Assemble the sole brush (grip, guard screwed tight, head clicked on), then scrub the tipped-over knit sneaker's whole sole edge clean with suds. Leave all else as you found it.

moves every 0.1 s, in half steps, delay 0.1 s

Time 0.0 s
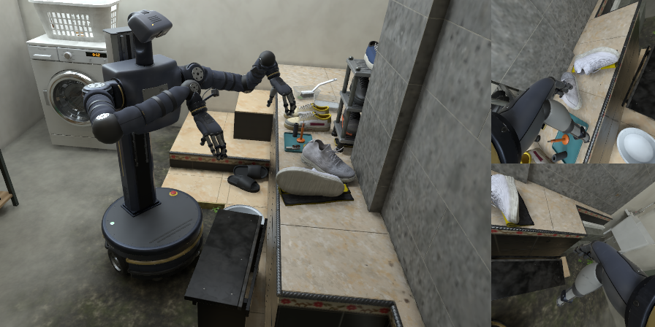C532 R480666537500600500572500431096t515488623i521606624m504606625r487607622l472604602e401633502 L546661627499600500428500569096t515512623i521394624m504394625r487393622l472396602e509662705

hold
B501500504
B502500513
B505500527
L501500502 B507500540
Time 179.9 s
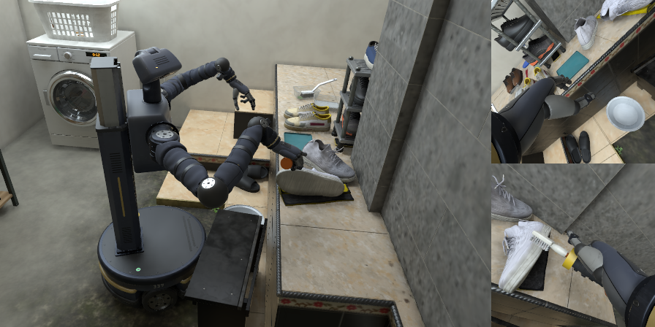C532 R554683534520598494597480487000t566596578i521545590m505541584r489540579l471545571e485666471 L503683679500600500403500523053t570442607i526374612m506375622r486438614l476454589e422672726

R499500498 Lt484477484i500493492r500469483l493455484
Lt491493496m500496496r500490491l501486490
Lt495498501r500493494l502494494
R501498502 L501500497t497499501r500495495
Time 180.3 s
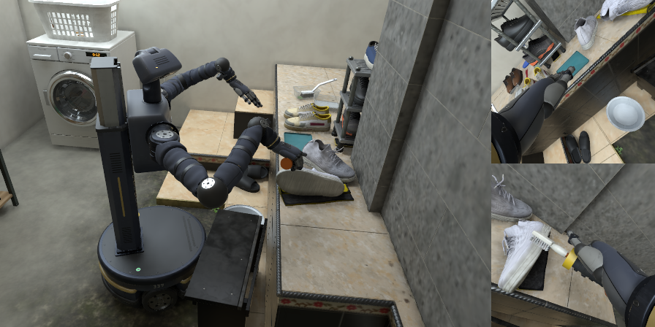C532 R554683533520598494597480487000t566596578i521545590m505541584r489540579l471545571e485666471 L503683679500600500403500523029t558397574i526359600m504348603r483360603l458382589e422672726

R513498502500502500500 L507500484500504500500
R529498501498506501500 L512500467499508498500
R556500503497510502500 L525500438499514498500t499499500r500501500
R581500506497512502500 L537500411498522497500t501500500r500501500
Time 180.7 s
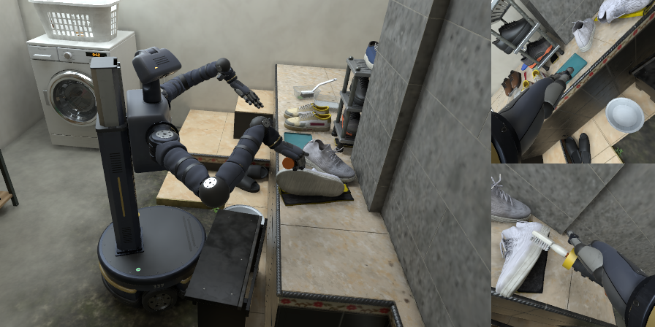C532 R557683534519598494597480485000t566596578i521545590m505541584r489540579l471545571e487667473 L504683675500600499403500525028t555396575i526359600m505346602r483358601l460377585e425672725

R596504507497516502500i500499496m500500497r500500497 L545500394497526495500r499496495
R599506505495516503500m500500496 L547500386497526495500
R596516504495516503500i500498495e551498560 L546500384497528495500
R594532503496514500500i500498495e546498559 L544500386495528496500
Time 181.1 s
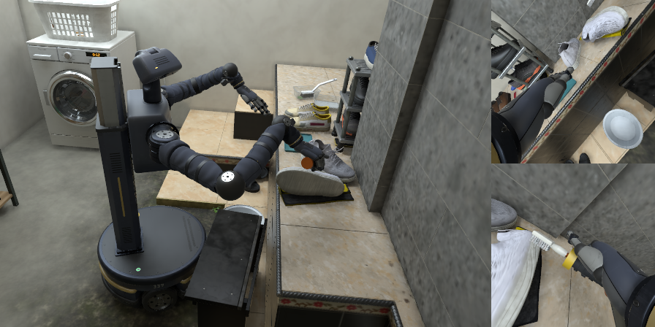C532 R577684535515598489595482475000t566596578i521546590m505541585r489540580l471545571e499667485 L514682653503600498409503542028t556396575i526359600m505346602r482358602l460377585e443674717

R585546504497510499500i500497493m500499492r500499494 L546498387495526496500r500501500
R572554502499506498500 L547498386497526495500e576496432
R549546500499504498500 L546498384497528495500t499500500r500497496e569494429
R529532498 L544500386497528495500
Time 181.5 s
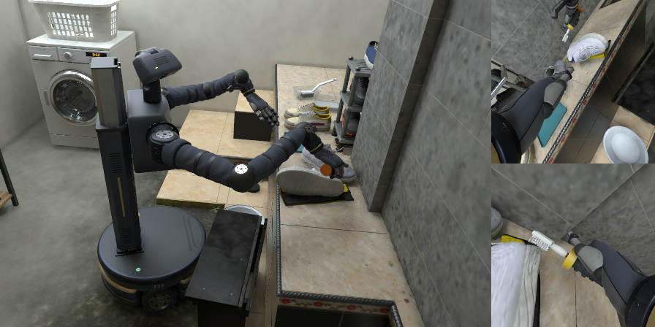C532 R595693536512598486593484468000t566596578i521545589m505540584r489539579l471545571e508668497 L524682628504600495420507560028t556396575i526359600m505346602r483361604l460377585e462674703

R514514501 L546500387497526495500
R504502500i500498495m500500494r500500495 L547500386496526493500
L547500386496528493500
L547504389497526495500
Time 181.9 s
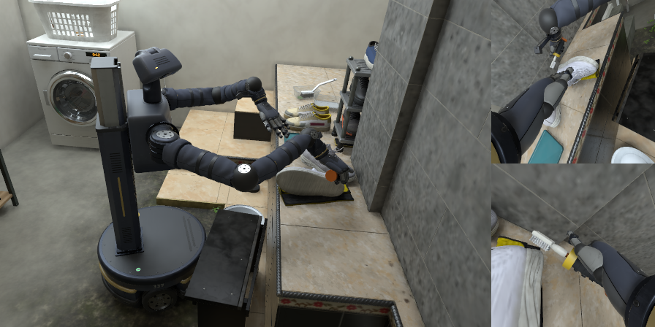C532 R599698535513598485593483467000t566596578i521545589m505540584r489539579l471545571e509670499 L535683603506599492435510575028t555396575i526359600m505346602r483358602l460377585e476673684

L540524405495520496500
L534548425496512498500
L530566449498506497500
L521574466e504522476
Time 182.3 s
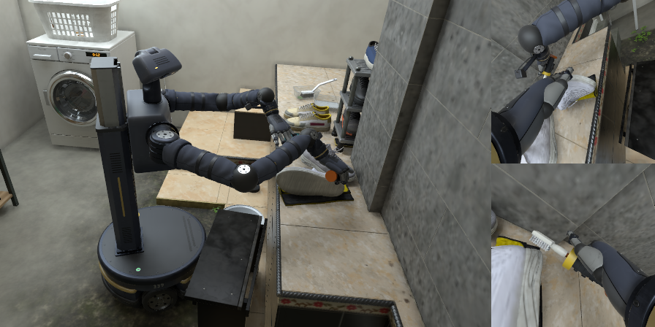C532 R599698535513598485593483467000t566596578i521545589m505540584r489539579l471545571e509670499 L544688581506599489447513584028t555396575i526359600m505346602r483358602l460377585e483674665

L513560483e499510498
L504538495e500502504
L500526500
L498524501m500499499
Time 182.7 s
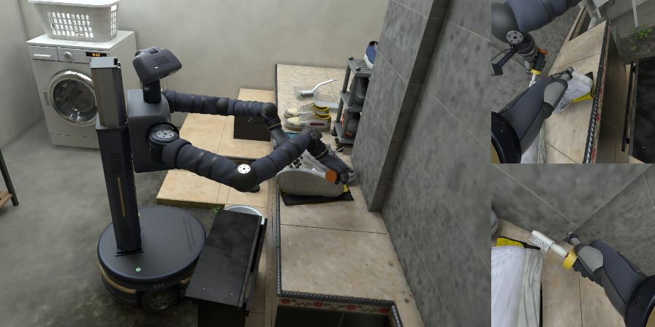C532 R599698535513598485593483467000t566596578i521545589m505540584r489539579l471545571e509670499 L547700576507599488448514585028t555396575i526359600m505346602r483358602l460377585e484677662

L499520503m499499499
R500500500 L501516502
L501514502i500498497
Lm498503503
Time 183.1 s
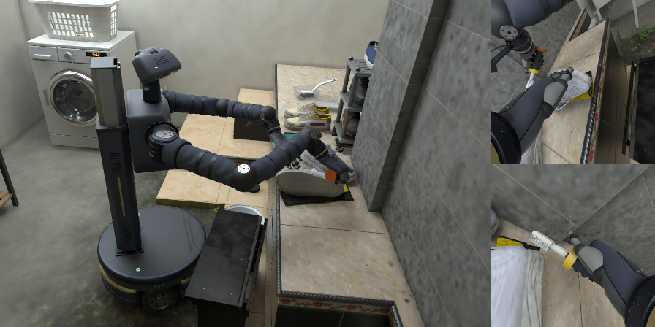C532 R599698535513598485593483467000t566596578i521545589m505540584r489539579l471545571e509670499 L547703576509599486449516584031t555396575i527357598m506343598r483358602l460377585e483679663

L503510505r500497496
L502508503i501499497r500497495
Lm497506506r500497495
Li501499497m497508508r500496494
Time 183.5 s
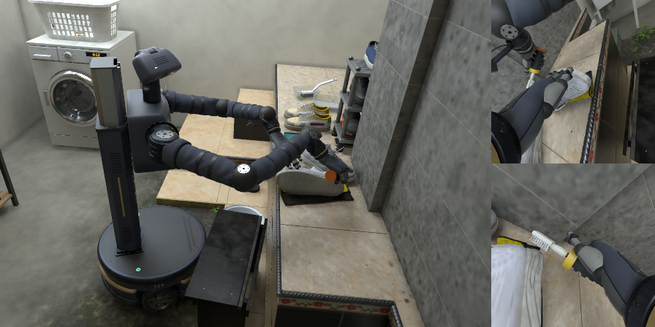C532 R599698535513598485593483467000t566596578i521545589m505540584r489539579l471545571e509670499 L547703576509599486449517584032t555396575i527356597m505342596r483358601l460377585e483680664

Li501499497m497508509r500496494
Li501498496m497510510r500496493
Li501497495m498510511r500500498
R501500502 Li501496493r500501500
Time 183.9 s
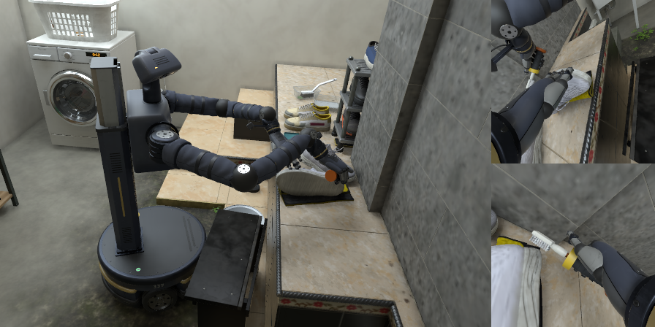C532 R599698535513598485593483467000t566596578i521545589m505540584r489539579l471545571e509670499 L547704576509599486449517584031t555396575i527357598m504344598r483356599l460377585e483680664

Li501496492m498511511
Li500496494m499510510r500497496
Li499500500m499509510r500496494
R501500497 Li499503505m500508509r500495493
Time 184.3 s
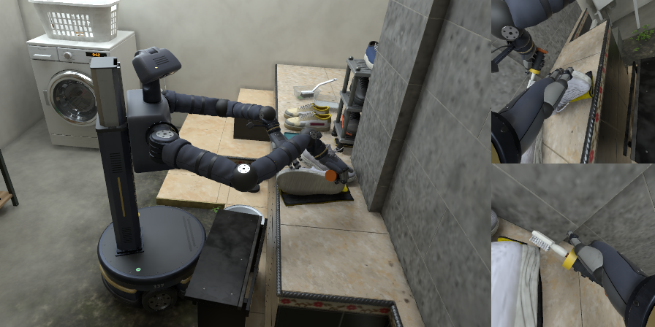C532 R599698536513598485593483467000t566596578i521545589m505540584r489539579l471545571e509670499 L547703576510598486449517584031t555396575i527353592m503347601r482359602l460377585e483680664

Lm500507508r500496494
Lr500498496
Lr500501500
R501502502 Lm500508509
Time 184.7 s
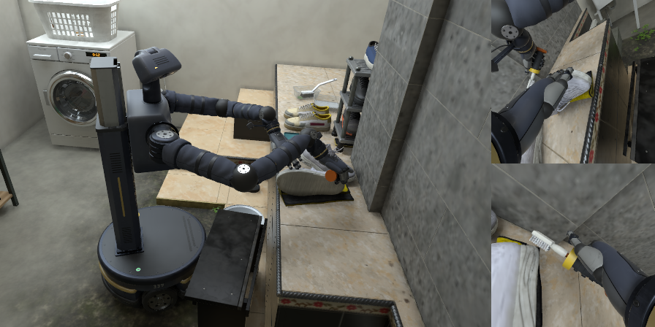C532 R599698535513598485593483467000t566596578i521545589m505540584r489539579l471545571e509670499 L547703576509599486449517584030t555396575i526356596m503346601r483357600l460377585e483680664

R499508503 Lr500497496
R498516504499498498500 Lm501508509
R495524503500494496500 Lm501508509
R493528504501492494500
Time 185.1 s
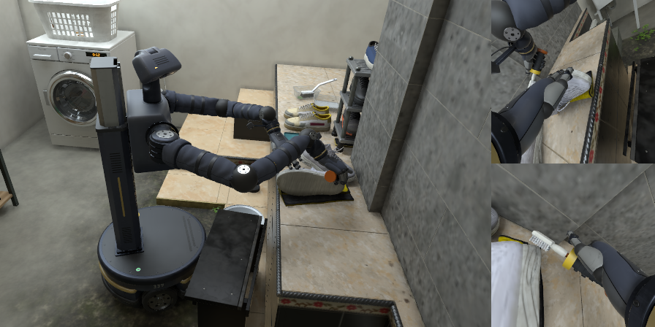C532 R599699536514598485593482468000t566596578i521545589m505540584r489539579l471545571e508671498 L547703576509599486449517584030t555396575i526356597m504346601r483359602l460377585e483680664

R493524504 Lm500509510r499497496
R498518504500498500500
R507510503497502514500i500499496m500500496r500500497
R517506504496504528500i500499495
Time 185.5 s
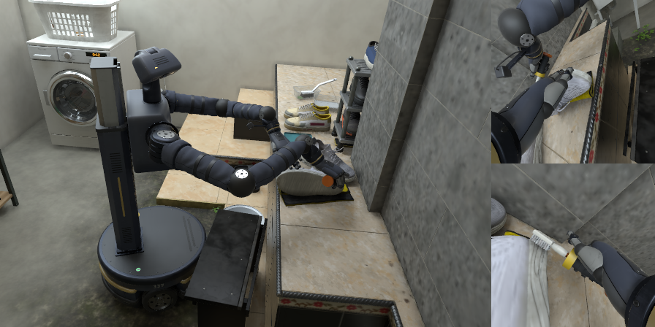C532 R597704537517598486593480471000t566596578i521545589m505540584r489539579l471545571e507674496 L547703576510599486449517584031t555396575i526356597m504345601r483358601l460377585e483680664

R528506507495506538500i500499496
R532510506495506541500m500500496r500500497
R528516507496504531500 Lm498510511
R520522502499502517500
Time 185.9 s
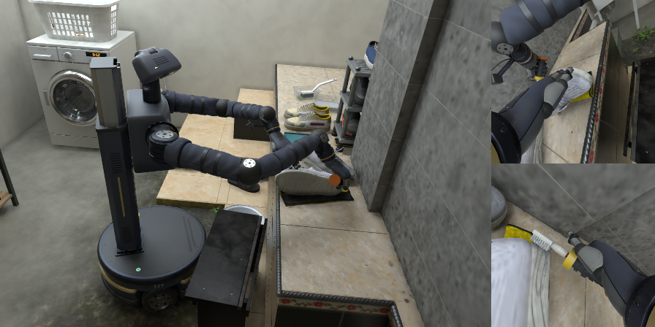C532 R601706538491598483595503468000t566596578i521545590m505540585r489539580l471545571e514670512 L547703576510598485449518584031t555396575i526356597m507345600r482358601l460377585e483680664

R508510497499500503500i500498495 Lm496511511
R493490497499500494500
R481480495500498481500i500498494m500500493r500500494 Lm495511510
R475484497503496467500r500500495 Lm495510510
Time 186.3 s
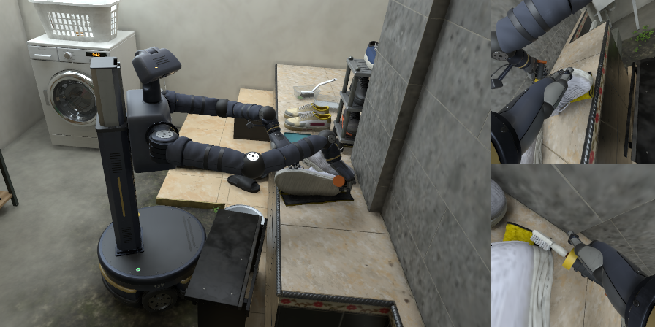C532 R603707538486597482594508467000t566596578i521545590m505540585r489540580l471545571e516669517 L547703576510598485450518584030t555396575i526356597m507346601r482358601l460377585e483680664

R470494493504492457500i500499496m500500497r500500497e460518400 L502514503m495510510
R471502492506488452500m500500496 Lm495510510
R469508491507484451500i500498495 Lm495511511
R466508490508482455500i500498495 Lm495511511
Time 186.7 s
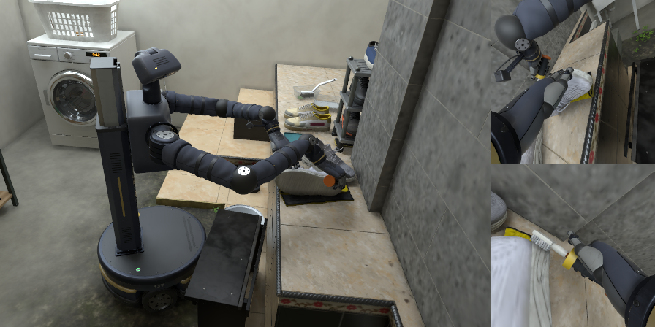C532 R598705537517597485594480472000t566596578i521546590m505541585r489540580l471545571e507673496 L547703576510598485450518584030t555396575i526356597m505346601r482358601l460377585e483681664

R461504491507480472500i500497493m500499492r500499494
R458496493504480500500
R458492493504482521500i500498494 Lm495512512
R460488492505482530500m500500494r500500495
